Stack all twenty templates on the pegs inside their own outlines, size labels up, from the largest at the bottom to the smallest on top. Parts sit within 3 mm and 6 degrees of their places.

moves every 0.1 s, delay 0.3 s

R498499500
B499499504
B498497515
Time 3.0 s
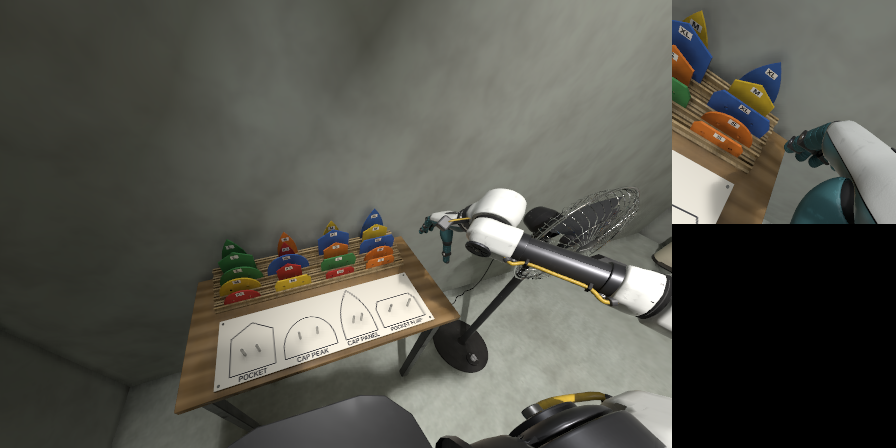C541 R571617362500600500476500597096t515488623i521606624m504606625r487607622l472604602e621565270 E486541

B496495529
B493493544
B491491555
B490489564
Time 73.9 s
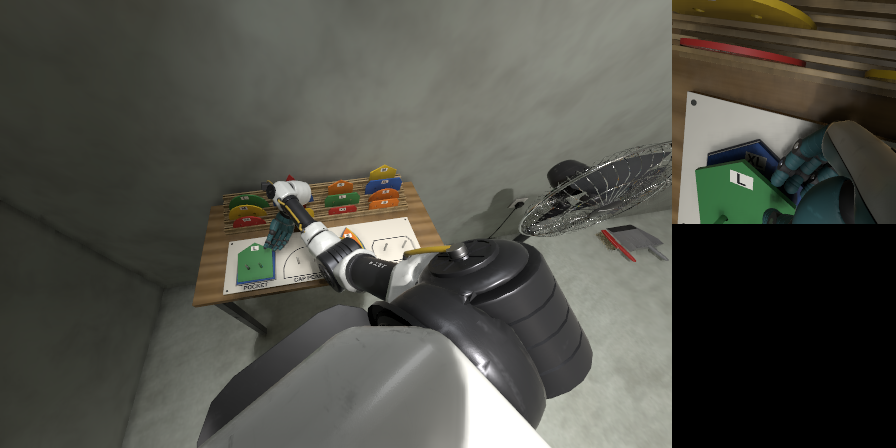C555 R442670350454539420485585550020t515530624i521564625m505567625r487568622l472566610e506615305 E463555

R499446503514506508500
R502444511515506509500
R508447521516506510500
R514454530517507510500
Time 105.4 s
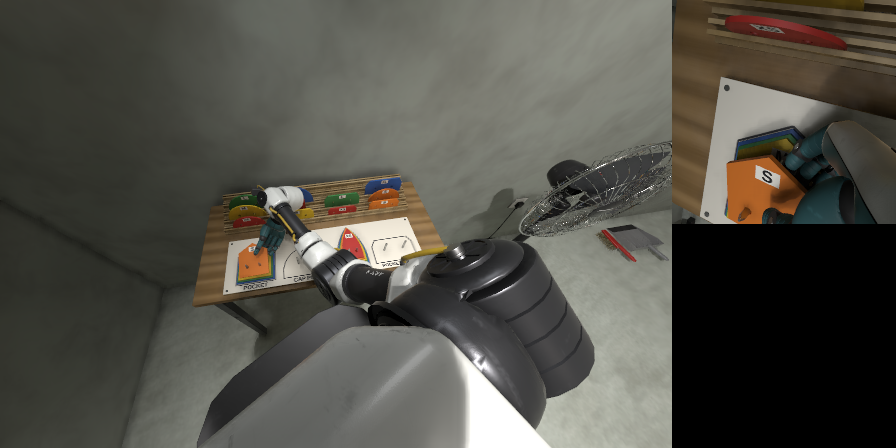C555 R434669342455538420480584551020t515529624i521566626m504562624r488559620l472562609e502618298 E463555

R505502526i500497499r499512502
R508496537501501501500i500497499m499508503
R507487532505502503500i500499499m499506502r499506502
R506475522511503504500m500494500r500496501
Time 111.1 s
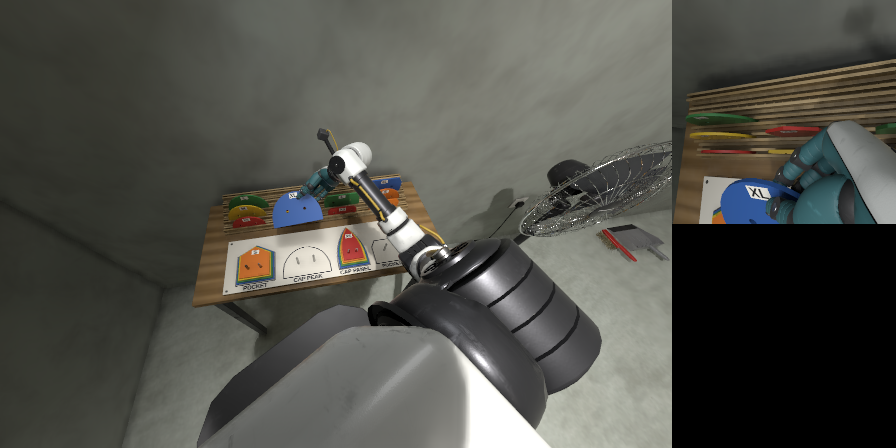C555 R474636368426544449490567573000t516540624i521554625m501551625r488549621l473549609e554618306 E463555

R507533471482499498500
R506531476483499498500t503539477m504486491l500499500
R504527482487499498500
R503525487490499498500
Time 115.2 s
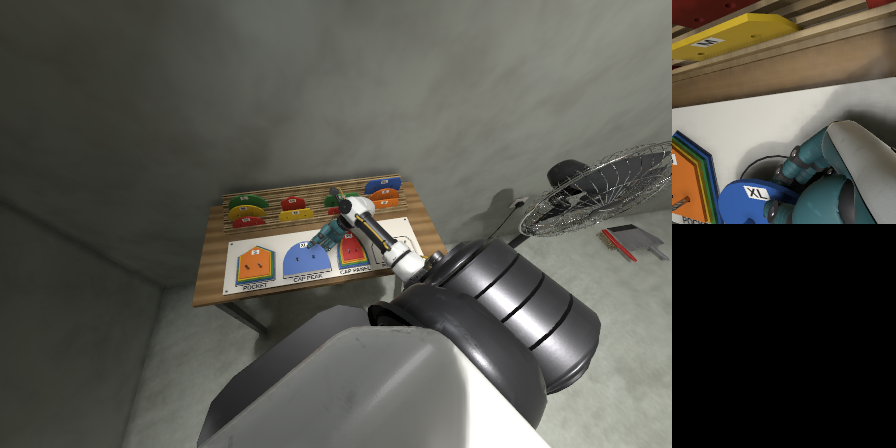C555 R479671348425523438487587548005t517536624i521558625m507555625r488553621l472551609e555624293 E463555

R503501510m498499500r499511502
R509500526500500501500r499511502l500503500
R512497537504500500500t499500500r499512502
R510493536510499498500i500499500r499510501
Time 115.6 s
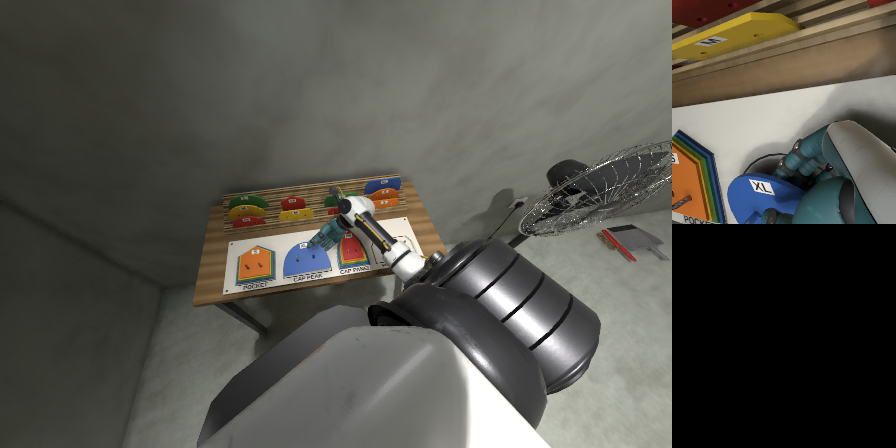C555 R478670348425524439488587548019t516530624i521565625m505564625r488558620l473564609e554624294 E463555

R503488529516499497500r499508501
R497482522519499496500r499500500
R493479518520498496500r500495500
R491478517520498496500r501493499
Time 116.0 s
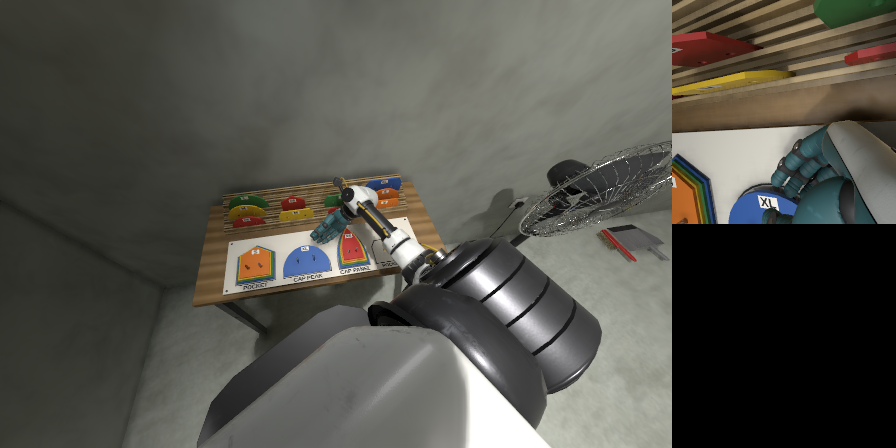C555 R482669361425530440489583555018t515530624i521564625m504563626r487570622l473566609e553621300 E463555

R490477518519499496500
R488477518519499496500
R487477519520498496500r500499500
R486478519520498496500
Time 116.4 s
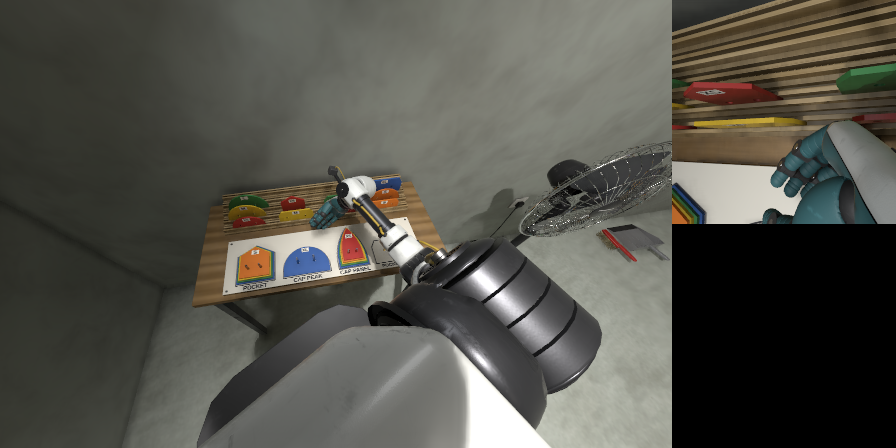C555 R480662369429549450492565576018t515530624i521563625m504563626r487565622l473566609e551621300 E463555

R485479519520498497500
R485482518520498497500
R486484517520499496500
R486487515519499496500
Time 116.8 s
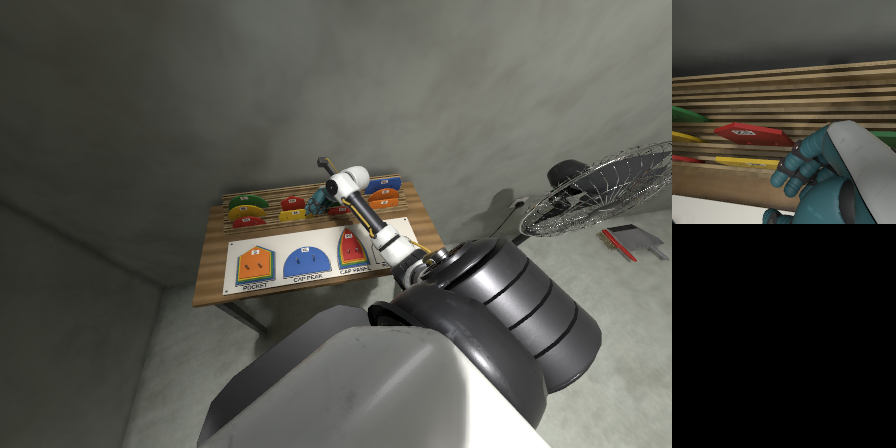C555 R475654378433565464493542590018t515530624i521563625m504563626r488564622l473566609e545623300 E463555

R487490513519498496500
R487494512520498496500
R488501508518498497500
R489507505515499498500
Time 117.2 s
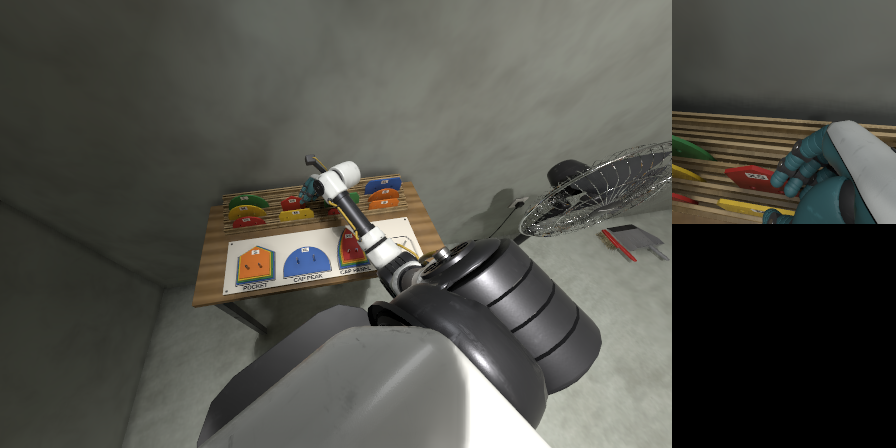C555 R470649386438576482492517598018t515530624i521563625m504563626r488564622l473566609e537624299 E463555

R490512502510499498500
R491515500506500499500
R493515499
R495513498
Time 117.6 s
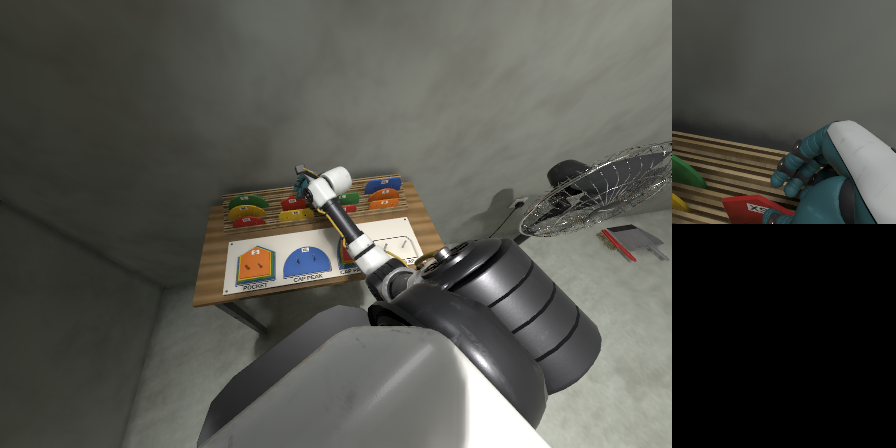C555 R466650390441581497489496599018t515530624i521563625m504563626r488564622l473566609e532626295 E463555

R497508498
R498503498
hold
hold
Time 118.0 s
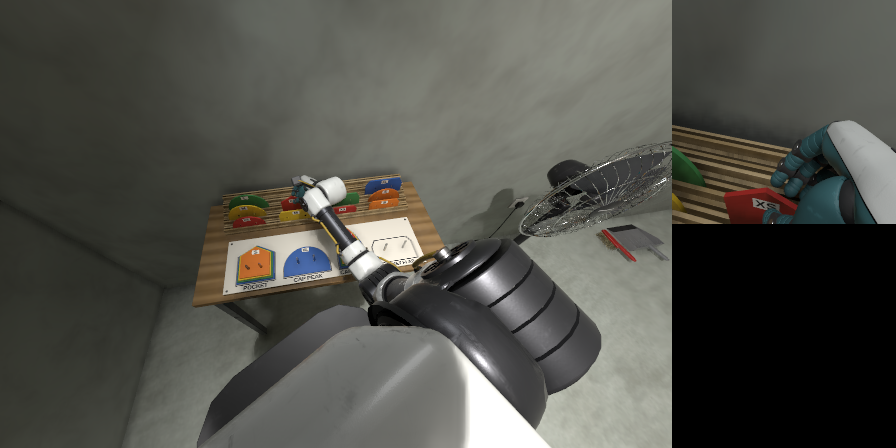C555 R463657390442581501489491599018t515530624i521563625m504563626r488564622l473566609e529627293 E463555

hold
Rt500504500i500496500m500494500r500495500l500495500
hold
Rt500504500i500495500m500494500r500495500l500495500
Rt500504500i500495500m500494499r500495500l500495500
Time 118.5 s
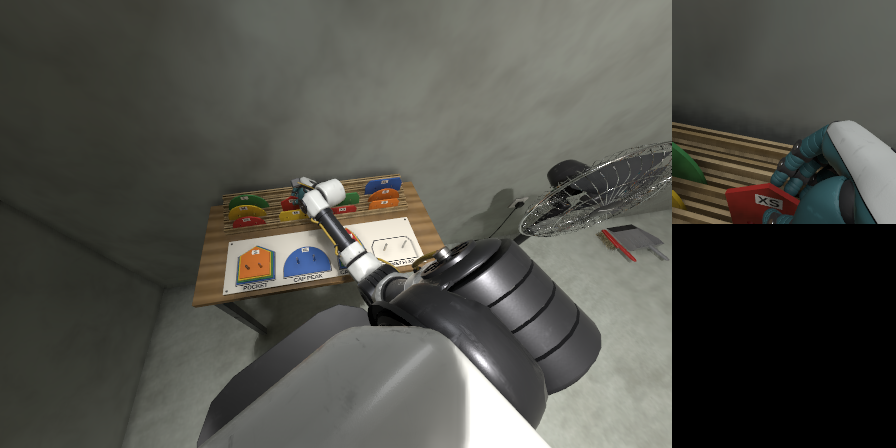C555 R463657390442581501489491599017t515531624i521563625m504562626r488563622l473565609e528627293 E463555

Rt500504500i500495500m500494500r500495500l500495500
Rt500504500i500495500m500495500r500495500l500495500
Rt500499500i500495500m500499500r500495500l500495500
Rt500501500i499498500m500498499r500494500l500493500
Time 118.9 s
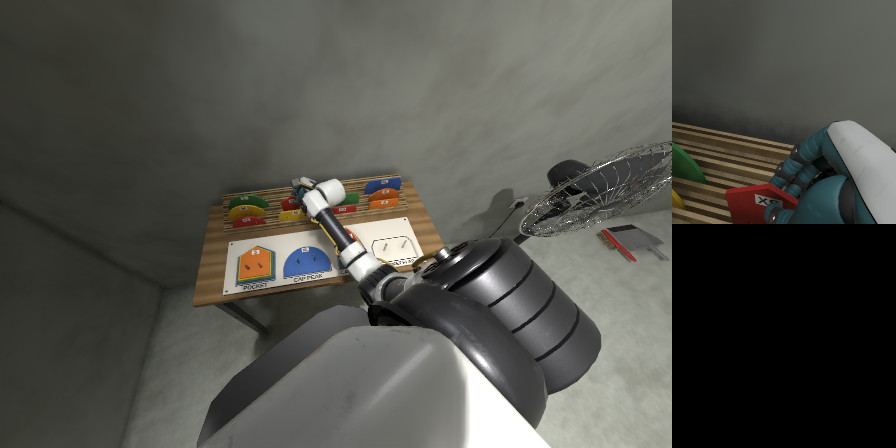C555 R463657390442581501489491599005t515535624i521556625m504554625r488556622l472558609e528627293 E463555

Rt502518494i499493497m501494497r500497499l500495500
Rt504533484i498485492m501490495r501495497
Rt506542475i498480488m501488493r501492496
Rt506540477m501487493r501492496
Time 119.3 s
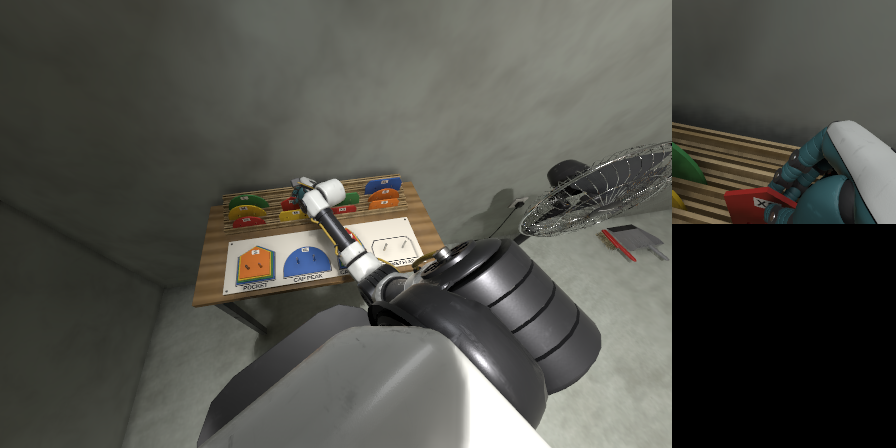C555 R463657390442581501489491599002t515535625i521552625m504552625r487552623l472551609e528627293 E463555

R500494499502497500500i501479489m501486493l500499500
R500485498506491500500m500486492
R499473501506489499500m498486492
R497463505499493499500
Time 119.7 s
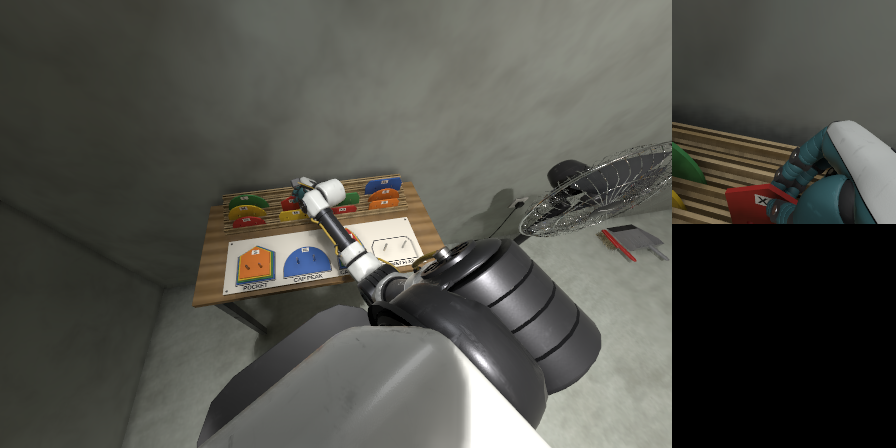C555 R463657390442581501488490599000t516539624i521552624m507552625r487552622l472550609e529627293 E463555

R493458509491497498500i499477488m503488494r501496499
R489460509485499497500
R486466505482499497500
R485472498480500497500
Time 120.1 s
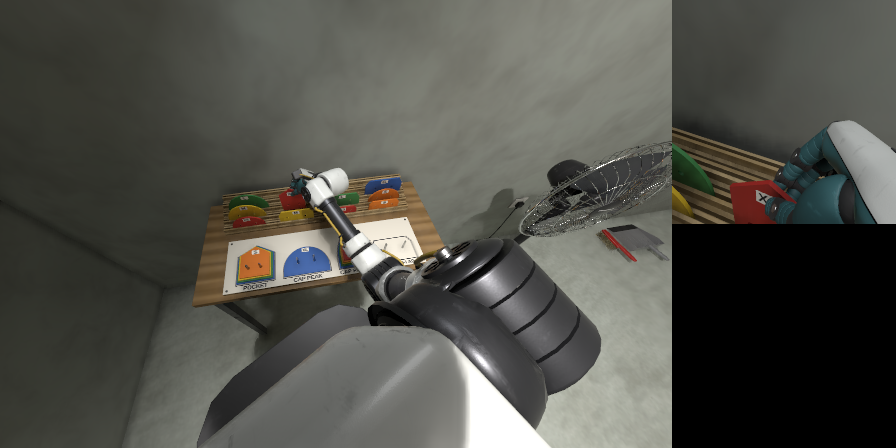C555 R461645392443582494477491597000t517539624i520553625m504550625r487548620l472549609e529624300 E463555

R484478489480500496500t503538478i498476487m502488493
R484482481481500496500
R482488474481500496500
R482493470481500496500
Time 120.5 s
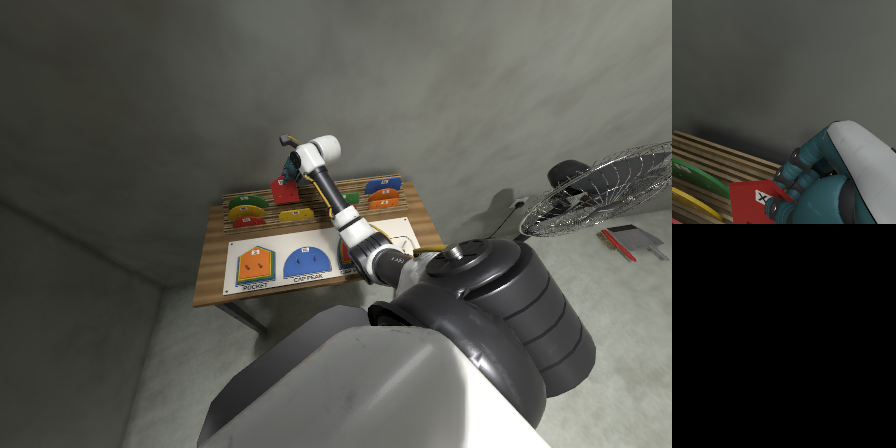C555 R456634391447580473477518596000t517539624i521553625m503550625r488548621l472549609e520616310 E463555

R481500466481500497500
R480505464481500497500t502538478
R480512462481500497500
R480516462481499496500
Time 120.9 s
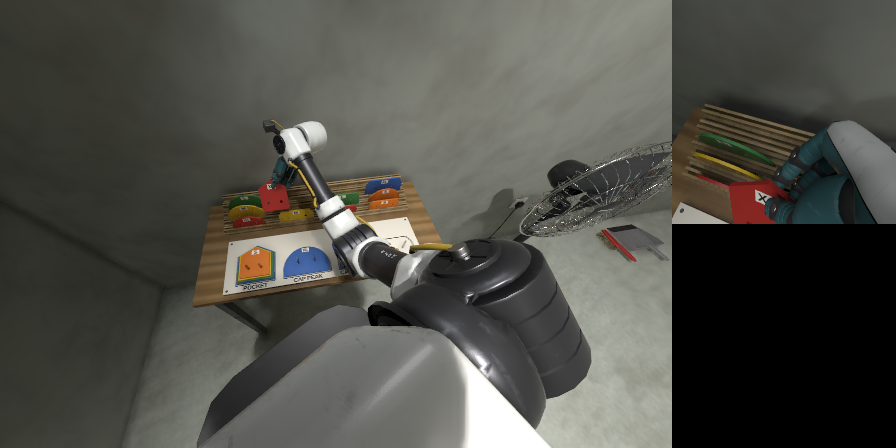C555 R450631381450574455479540589000t517539624i521553625m502550625r488548621l472549609e513613312 E463555

R481522462480499496500
R482525464481500497500t501538478m503488493
R484527467481500497500
R485528469481500497500
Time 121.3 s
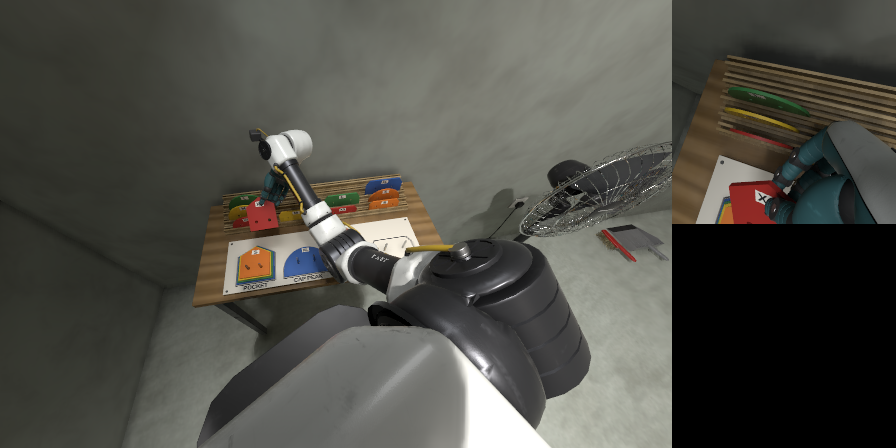C555 R441637363454559434481566572000t517539624i521553625m502550625r488548621l472549609e505613307 E463555

R487528473482500497500
R489527477483500497500
R491526482485500497500
R494524487489500498500
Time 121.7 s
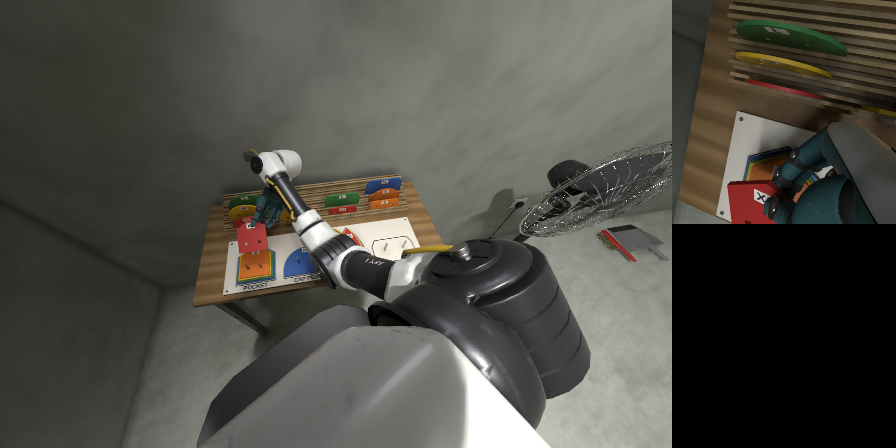C555 R435648351456542421485584553000t518539624i522553625m508550625r488548621l472549609e501613305 E463555

R496520492493500499500t499538478r501498500
R498517495
R499511498499500500500
R500505498
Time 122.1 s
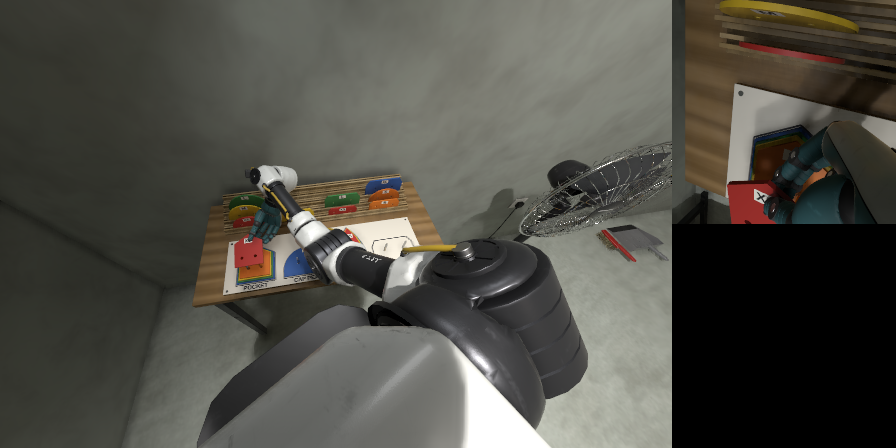C555 R433658345457528414487592537000t518539624i522553625m508550625r488548621l472549609e498610307 E463555

hold
hold
R500498499
R500499499
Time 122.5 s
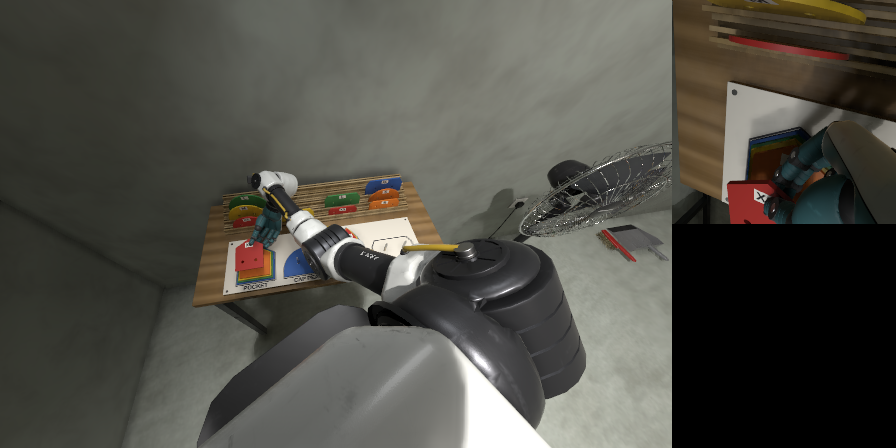C555 R432662345457527414487592536000t518539624i522553625m508550625r488548622l472549609e497608308 E463555

R501503499500500502500
R502506498500499505500
R502508498t498538478m497487492r500497498
R501507498501499502500
R500506499
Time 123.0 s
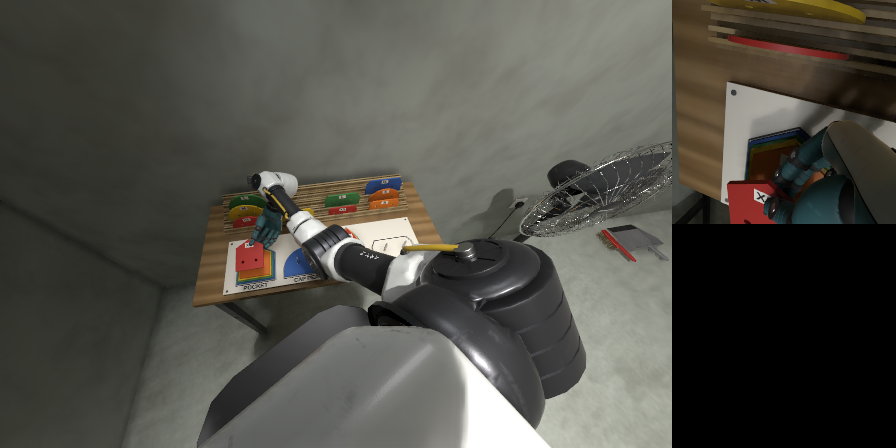C555 R432662345457527414486592536000t518539624i522553625m508550625r488548622l472549609e497609308 E463555

R500506498501500500500
R500505498506500501500
R500504497510500501500
R500501497509500501500
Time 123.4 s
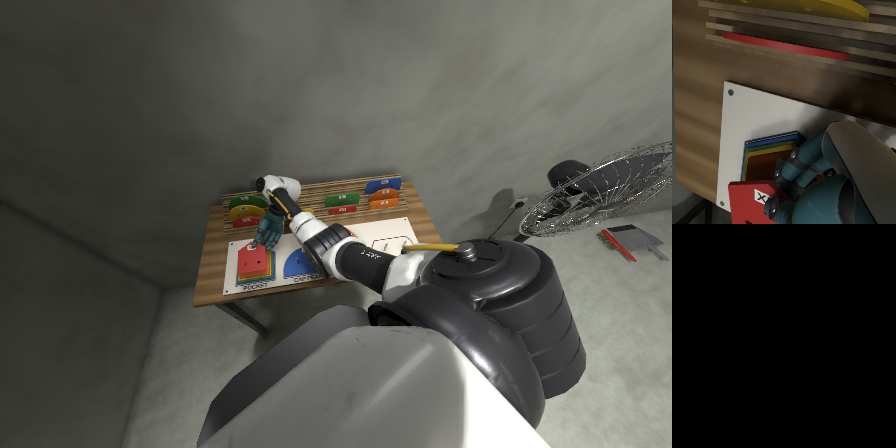C555 R433666345457526413482591536000t517539624i522553625m506550625r488548621l472549609e498608309 E463555

hold
hold
hold
Rt497521491i498487494m500493496r500499500
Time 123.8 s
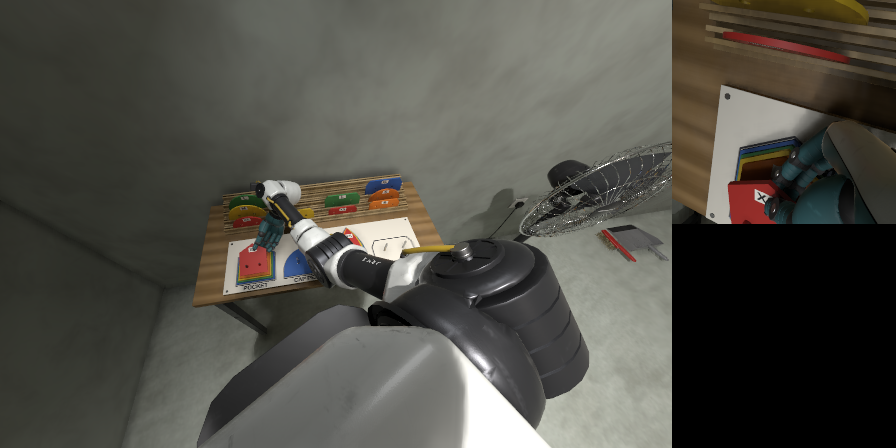C555 R433668344457534417481587546000t517539624i522553625m505550625r488548621l472549609e500613304 E463555

Rt501500500i500499500m500499500r500500501
Rt500498500i500502500m500502500r500502500l500502500
Rt500496500i501504500m500504500r500504499l500505500
Rt499492500i500509500m500509499r500511500l499514501
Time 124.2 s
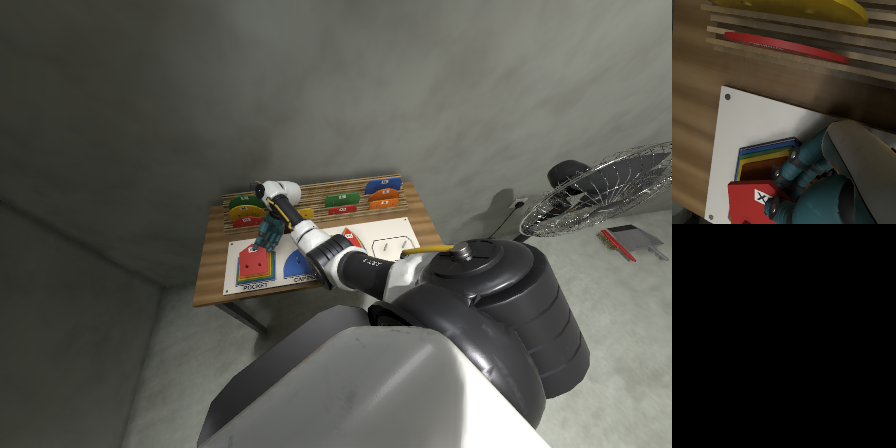C555 R433668344457534417481587546000t517539624i521553625m506550625r488548621l472549609e499613304 E463555

Rt498492500i500510500m499512500r500509500l500512500
Rt498496500i500506500m499509500r500510500
Ri500501500r500510501l501505499
R502499506m499504501r500509501l500503500
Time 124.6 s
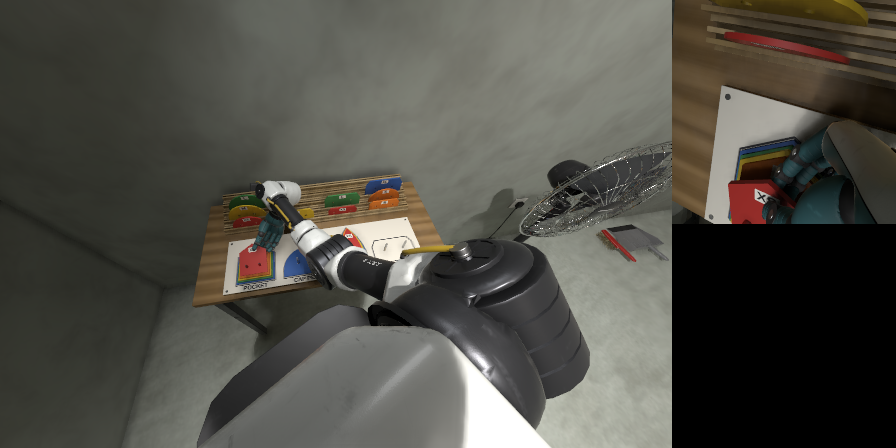C555 R433668344457534417481587546007t517534624i522558625m506555625r487552621l472555610e499613304 E463555

R504499520m499504501r500509502
R503493527503502502500
R499483524509504504500m500501500r500501500
R495477514514506506500m500499500r500497500
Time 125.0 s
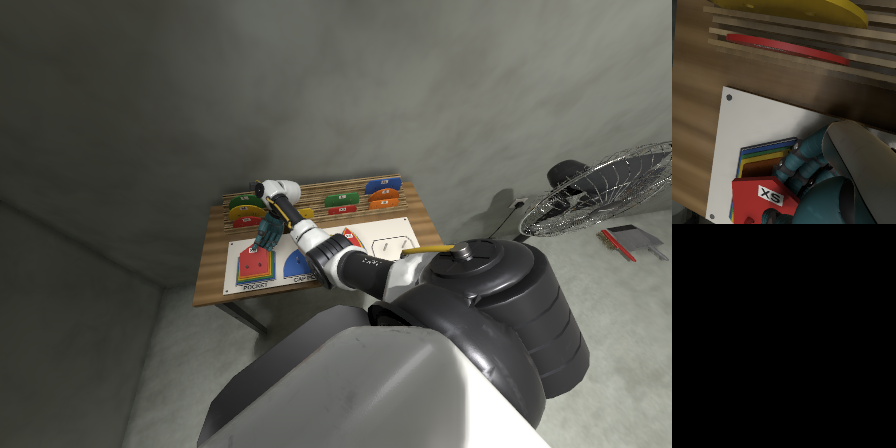C555 R433668346457534417481587546018t516530624i521564625m504563625r488564621l473565609e499610308 E463555

R492472509517507507500
R491469509518507507500
R490466514518507507500
R491466520518507507500
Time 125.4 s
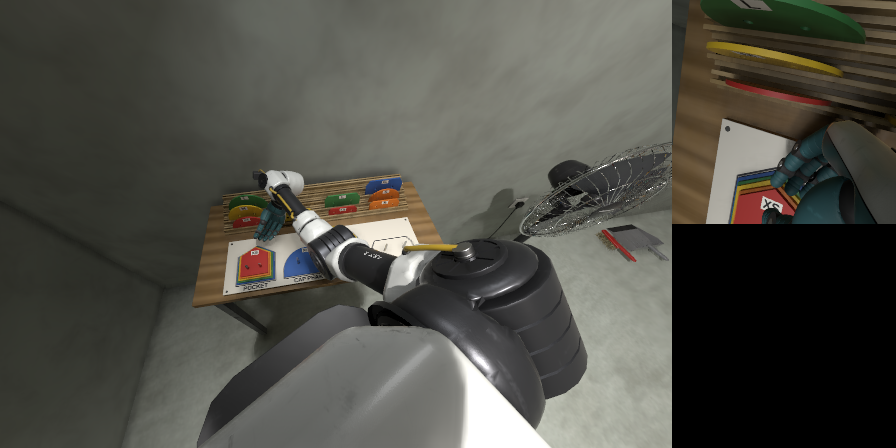C555 R432662355450542424479579558018t515530624i521563625m504564625r488565622l473565609e502613305 E463555

R492467526518506507500
R494470531519506507500
R496474534519506507500
R498481535519507506500
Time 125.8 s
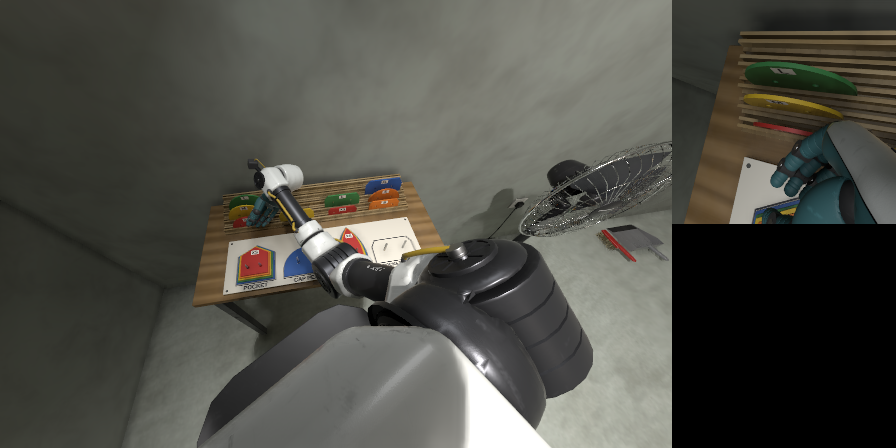C555 R428650363439554442479559578018t515530624i521563625m504563625r488564622l473565609e503616301 E463555

R499487534519507506500
R500494531519507507500
R501500525519506507500
R500506519519506507500
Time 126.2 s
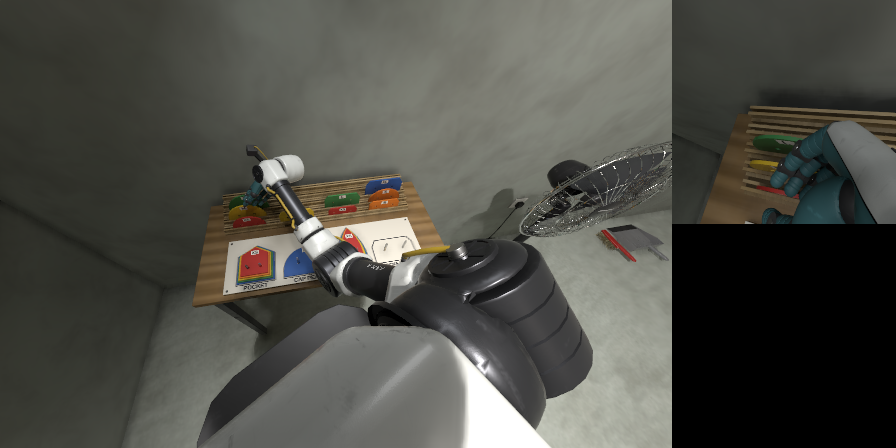C555 R427642376431560460481538590018t515530624i521563625m504563625r488564622l473565609e503616302 E463555

R498512513519506507500
R493518506515506506500
R487524500511504505500
R483524497506502503500
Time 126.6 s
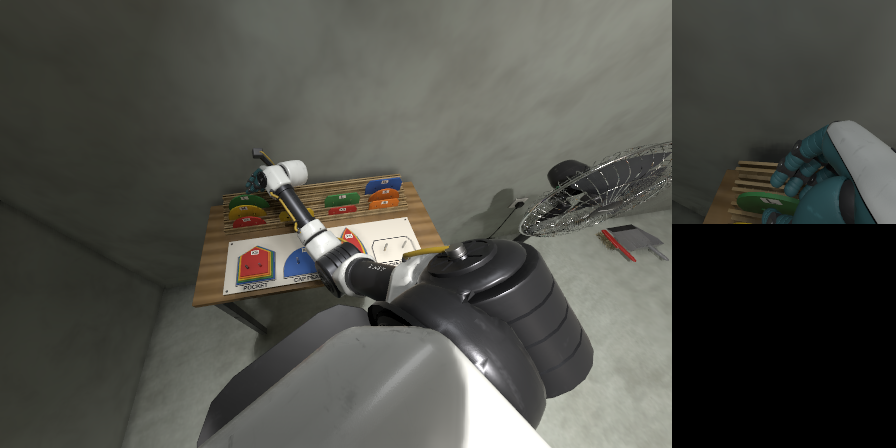C555 R426642389422560485487508599018t515530624i521563625m504563625r488564622l473565609e505618300 E463555

R484521496
R487515497501501500500
R490511496
R493507496
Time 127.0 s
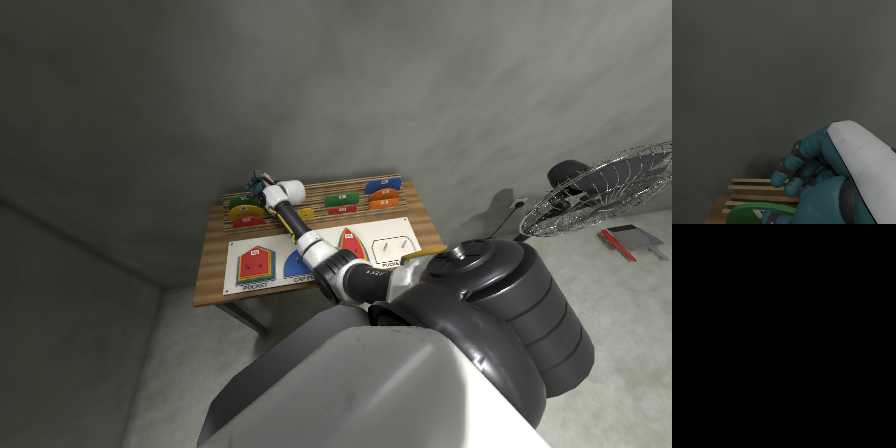C555 R421651391418557496491495599018t515530624i521563625m504563625r488564622l473565609e501617298 E463555

R496502498
hold
R500498499
hold
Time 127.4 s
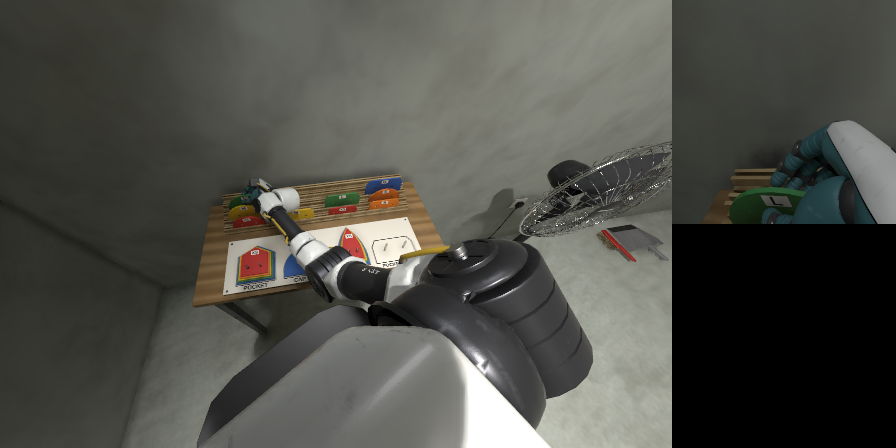C555 R417656390418557497492494599018t515530624i521563625m504563625r488564622l473565609e499616299 E463555

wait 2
Rt500504500i500495500m500495500r500494500l500495500
hold
Ri500495500m500495500r500494500l500494500
Rt499503500i500495500m500495500r500494499l500494500
Rt499503500i500495500m500495500r500494500l500494500
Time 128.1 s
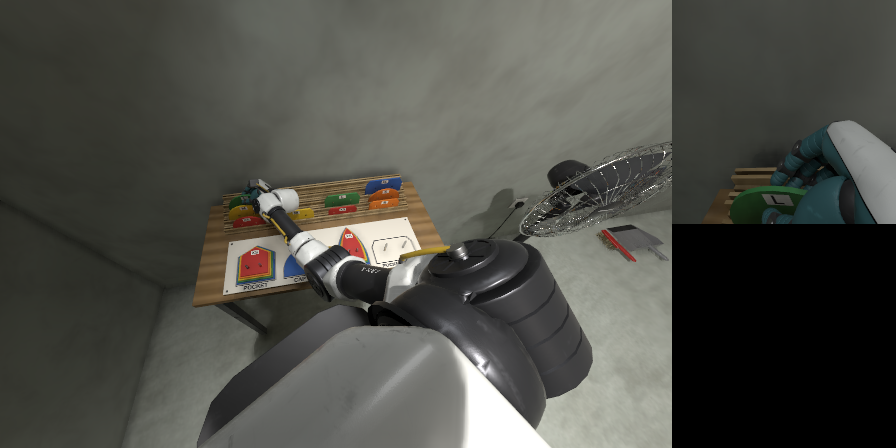C555 R417656390418557497492494599014t516532624i521561626m504561625r488561622l472563609e499615299 E463555

Rt500503500i500494500m500495500r500494500l500494500
Rt500504501i500495500m500495500
Rt501507498i499496498m500499499r500498499l500496500
Rt503524490i498489494m500495497r500495498l501498499
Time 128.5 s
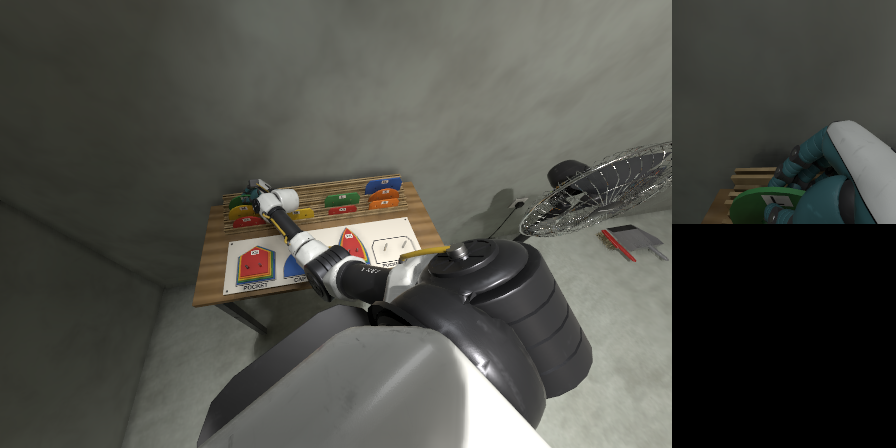C555 R417656390418557497492494599006t515535624i521556626m504556625r488555622l472557610e499615299 E463555

Rt505538479i498482490m501491494r501493497l501497499
R500494498503498500500t506539477i499479489m501490494r501493497l501496498
R500485498509494500500t506539477i499477488m501488494r502492496
R501473501509493500500l502496499
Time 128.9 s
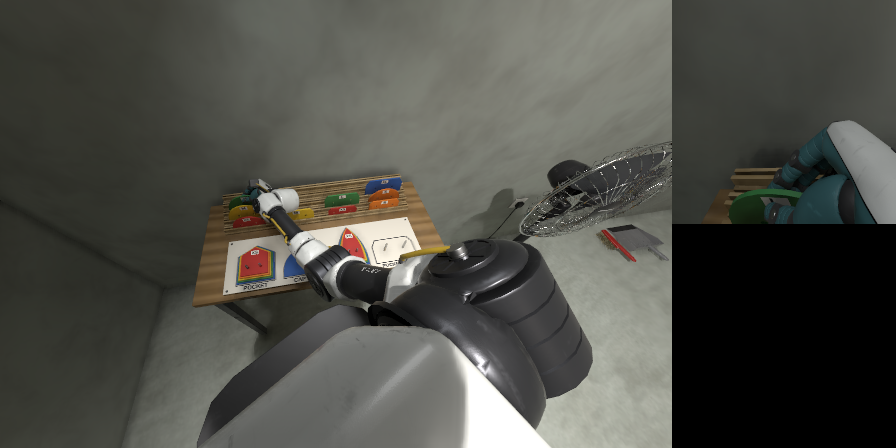C555 R417656390418557497492494599001t515537624i521552625m504553625r487553622l472554610e499615299 E463555

R504462506502496500500
R508456511493499499500t504537478i498475487r500496498l501499500
R513455514486501498500
R519458510482502497500
